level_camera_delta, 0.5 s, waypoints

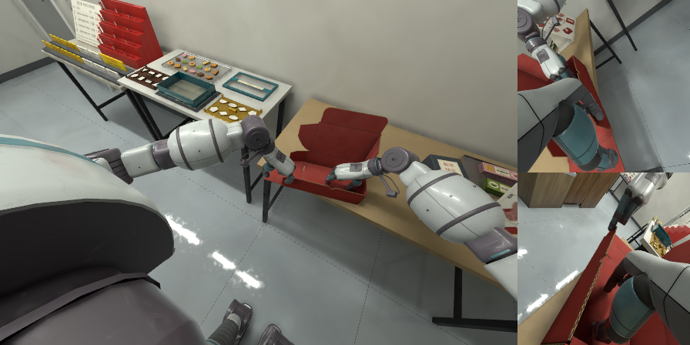R 339 698 431, 5 98 17, -95 0 31, 40, tips 21 17 153, 21 100 155, 8 54 93. L 77 656 438, -6 98 17, -95 -11 30, 40, tips 21 -16 153, 21 -99 155, 9 -54 93. Base. Camera 721, 0 82 58, 100 0 0

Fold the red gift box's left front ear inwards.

R501513499500500501499t501500501i501500500m500500500 L553501551500500500501t501500500i500500500m500500500 B500500500
